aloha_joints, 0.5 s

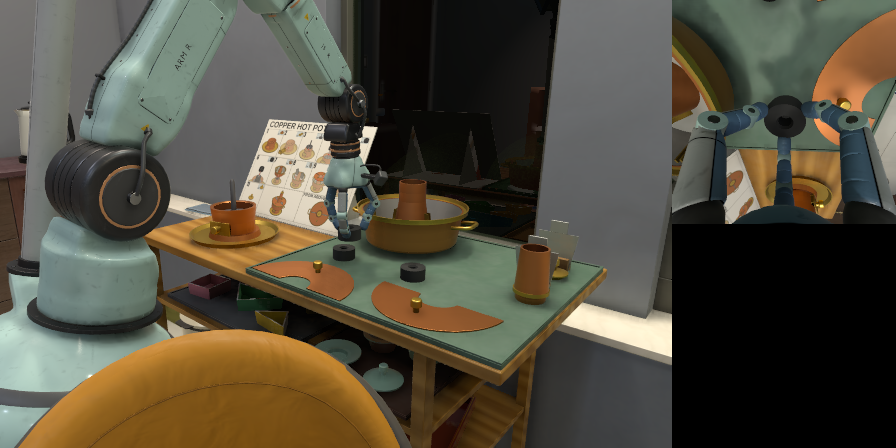R joints -15 16 110 -5 39 -143, 439 115 91, 8 2 -100, -94 33 -7, 44, tips 0 -29 146, 26 15 146, -26 15 146. Torso joints 145. Base. Camera -163 -704 389, 55 79 -28, 82 -57 -1
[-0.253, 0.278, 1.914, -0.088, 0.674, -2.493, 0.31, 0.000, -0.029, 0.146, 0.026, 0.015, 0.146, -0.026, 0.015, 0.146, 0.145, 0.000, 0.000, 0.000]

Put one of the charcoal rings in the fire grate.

[-0.524, 0.240, 1.846, -0.168, 0.802, -2.191, 0.21, 0.000, -0.020, 0.143, 0.015, 0.009, 0.142, -0.015, 0.009, 0.142, 0.145, 0.000, 0.000, 0.000]
